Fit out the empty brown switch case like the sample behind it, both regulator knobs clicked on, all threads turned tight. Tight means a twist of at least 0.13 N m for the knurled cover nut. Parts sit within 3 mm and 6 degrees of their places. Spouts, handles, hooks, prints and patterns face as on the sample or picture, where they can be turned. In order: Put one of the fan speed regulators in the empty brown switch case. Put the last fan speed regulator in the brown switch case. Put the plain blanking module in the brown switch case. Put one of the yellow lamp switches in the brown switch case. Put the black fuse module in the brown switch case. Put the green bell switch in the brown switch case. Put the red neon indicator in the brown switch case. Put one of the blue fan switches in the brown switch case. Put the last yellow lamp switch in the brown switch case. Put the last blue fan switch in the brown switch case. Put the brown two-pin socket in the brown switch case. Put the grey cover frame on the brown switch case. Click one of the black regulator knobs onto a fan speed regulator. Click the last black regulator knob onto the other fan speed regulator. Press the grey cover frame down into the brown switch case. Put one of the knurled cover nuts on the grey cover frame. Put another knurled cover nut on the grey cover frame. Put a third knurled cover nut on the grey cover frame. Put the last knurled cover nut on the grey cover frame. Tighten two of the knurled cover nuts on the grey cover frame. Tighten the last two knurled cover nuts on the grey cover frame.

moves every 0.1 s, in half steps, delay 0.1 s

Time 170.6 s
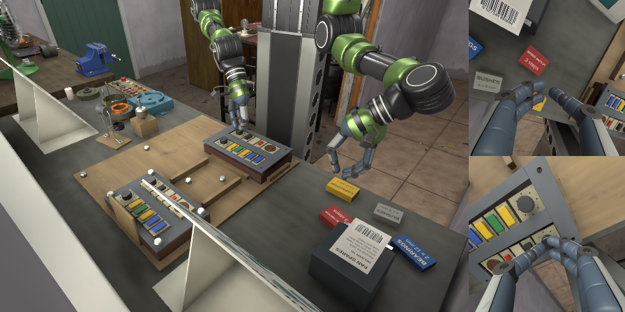C537 R504618453500600501463500593001t500491645i512508647m488509647e476547551 L562608379477597495411481541005t500511645i512490647m488490647e573551459

R502522501t500503499i500497499m500498499
R501526503t500505497i500496498m500497498
R500532504
R499532506t500504498
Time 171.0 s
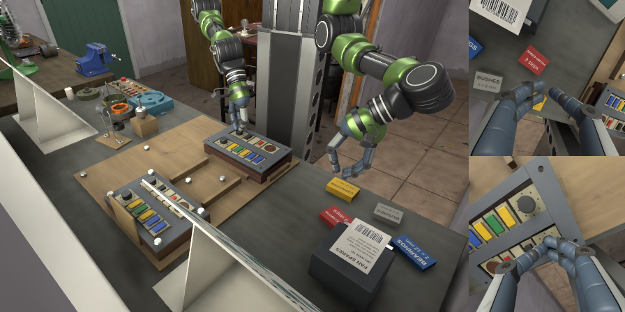C537 R504620452500600499463501593000t500493644i512504645m488505645e477547551 L562608379477597495411481541005t500511645i512490647m488490647e573551459

R498532508
R498532508
hold
hold
R498522508 L486502513502504501500t500508500i500492500m500492500
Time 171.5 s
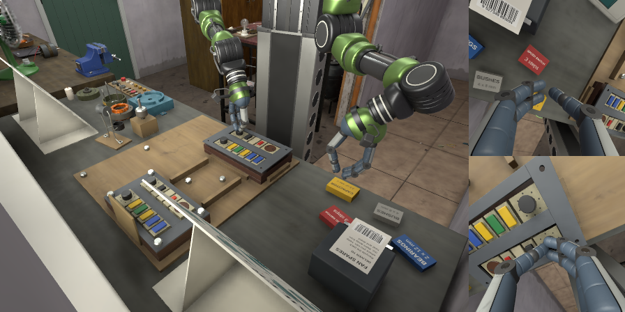C537 R504620452501600499463501593000t500494644i512504644m488505644e477548550 L562608379477597494411481541005t500511645i512490647m488490647e573551459

R498512508 L470504529503508502500t500517500i500483500m500484500
R498500508 L445508554508514502500t500524500i500476500m500476500
R498488508502498501500t500503500i500499501 L427512573511520501500t500527500i500472500m500472500
R494474506498496499500t500492502i500510503m500510503 L416514588512526502500t500524500i500476500m500475500
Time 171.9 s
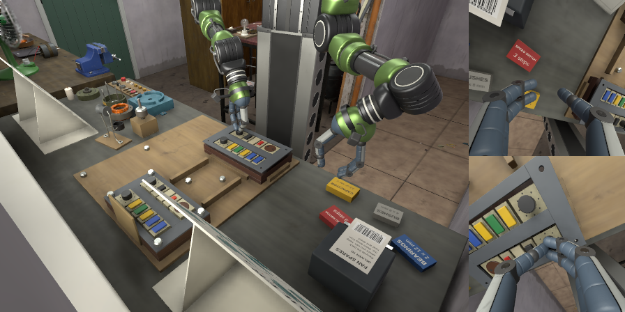C537 R504619452500600500463500593000t500494644i512504645m488505645e477548551 L556609385476597499413479545040t500530646i512472647m488473647e572552462

R491464504495490497500t500472503i500529503m500529503 L412514595512528502500m500484499
R480470503488480493500t500460502i500537502m500538502 L411514597512528502500
R469486501482472492500t500465499i500536499m500535499 L409516596512526502500
R462498499477466487500t500479498m500521498 L412516595515526502500
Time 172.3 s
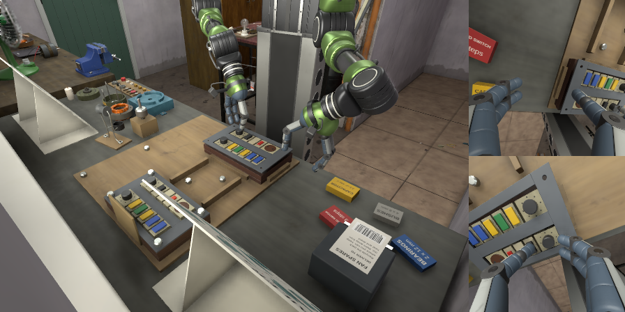C537 R502615452503600496456505590050t500465647i512531649m488533648e477547554 L541612401476597510422475557078t500549646i512453647m488453647e573551470

R459502495474464485500 L418514589512524502500m500499500
R459502495475462484500m500504500 L433512570511520501500
R463502493478464483500 L453508551508514502500
R469500494481470485500 L473506528
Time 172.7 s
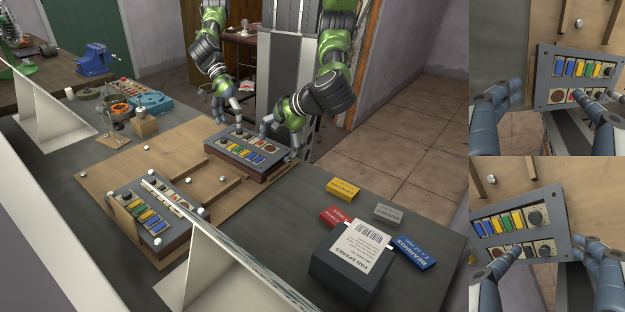C537 R495615452514598484439521577079t500451645i512548647m488547646e486545558 L527614415478596519430471565080t500549646i512453647m488452647e577550474

R478500494485478489500
R488500498
R496500500497494498500
hold
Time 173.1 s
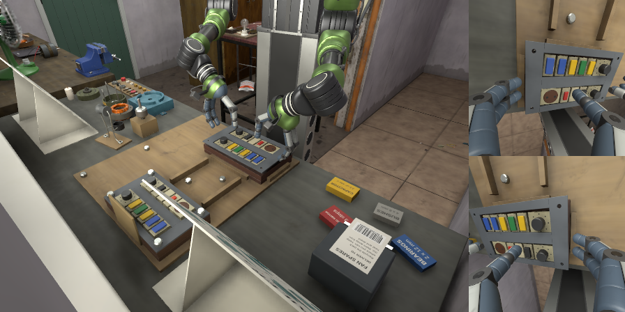C537 R491615451522595479432531567080t500451645i512548646m488548647e492546554 L525615418478595521432469566080t500549646i512453647m488452647e577550474

hold
hold
R502512501 L503512504
R504526500 L502524505
R504534500 L502534505
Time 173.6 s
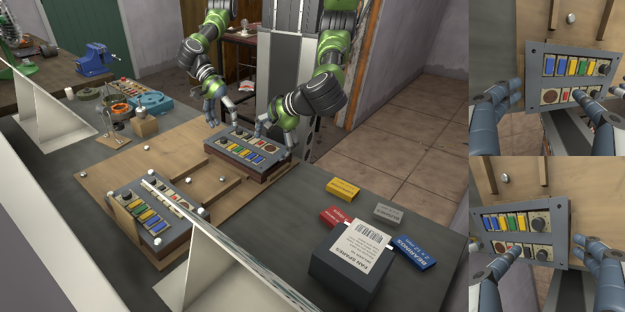C537 R491615451522595479432531566080t500451645i512548646m488548647e492546554 L525615418478595521432469566080t500549646i512453647m488452647e577550474

R503532499 L500532504
R505522496 L497522505
R508510493 L493510508
R511502492 L491504511
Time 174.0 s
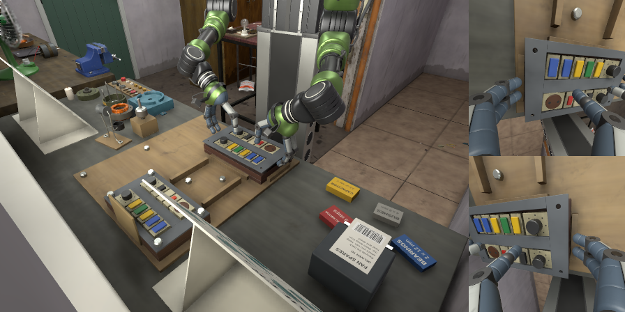C537 R492621450522595479432531566080t500451645i512548646m488548647e491547552 L525621419478595522432469566080t500549646i512453647m488452647e577550473

R511500492 L491500511
L495500509
hold
Ri500498500m500498500 Li500502500m500502500
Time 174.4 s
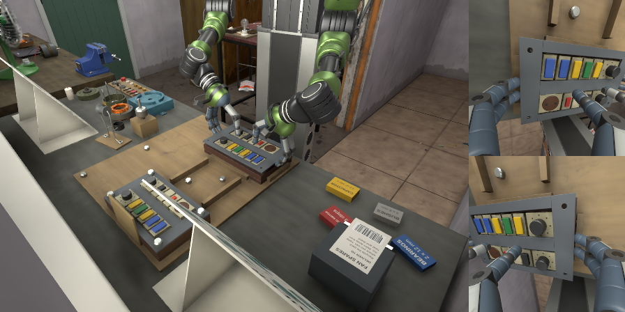C537 R493621449522595479432530566082t500451645i512550646m488550647e490547552 L523621420478595521432469566082t500549646i512451647m488450646e578550474

Rm500497500
Ri500497501
Ri500496501m500496500 Li500503500m500503501
R502496501 L499496502m500504501
R502492501m500496500 L498492503i500504500
R503488504i500495500m500495500 L500488504m500505500
R506490506498502499500 L499490506502504501500i500505500
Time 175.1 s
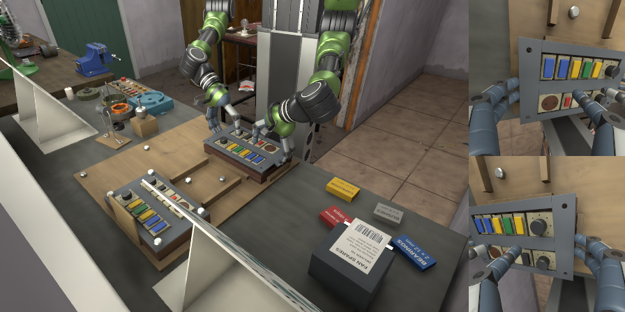C537 R493621449522595479432530566082t500451645i512550647m488550646e490547552 L523621420478595521432469566082t500549646i512450647m488450647e578550474

R505494507498504499500 Lm500506500
R504496505i500495500m500495500 Li500506499
Ri500494500m500494500 Lm500506500
L501498503500500500500m500506500
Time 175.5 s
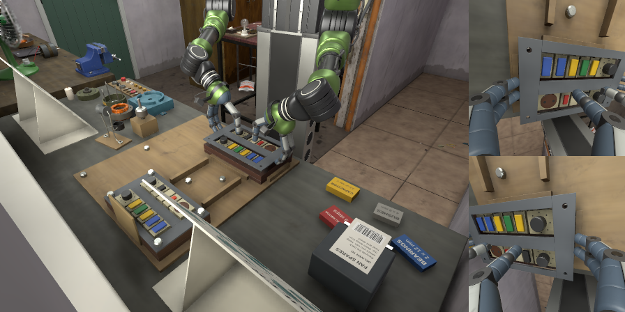C537 R494620450522595478433531567081t500451645i512550647m488550646e491547554 L523620420478595522433469567082t500549646i512451646m488450647e578550474

Ri500494500 Li500506500
Ri500494500m500494500 Lm500507500
Ri500494500m500493500 L498500503
R501502498501500498500 L498504503503500499500
R502508497504500497500i500493500 L497510501i500506501
